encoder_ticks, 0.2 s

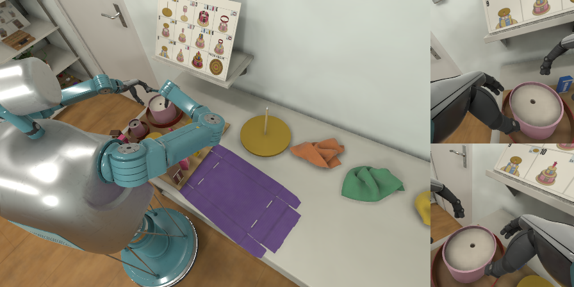R joints 66 31 -74 92 39 -55 78, 575 -62 137, 0 42 -91, 100 -6 -2, 75, tips 15 2 125, 21 92 126, 4 92 126. L joints 63 33 -70 94 38 -56 76, 573 76 136, 2 -42 -91, -100 -8 2, 75, tips 15 -2 124, 21 -92 125, 4 -92 125. Torso joints 333. Base. Camera -170 -598 990, 51 24 -83, 25 -96 -12
2797,2401,1204,3099,2492,1422,2931,75,15,2,125,21,92,126,4,92,126,2762,2421,1247,3118,2478,1413,2918,75,15,-2,124,21,-92,125,4,-92,125,333,0,0,2048

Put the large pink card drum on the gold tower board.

2774,2394,1201,3079,2468,1450,2934,75,15,2,124,21,92,126,4,91,125,2742,2409,1244,3091,2465,1439,2916,75,15,-2,124,21,-92,125,4,-92,125,333,0,0,2048
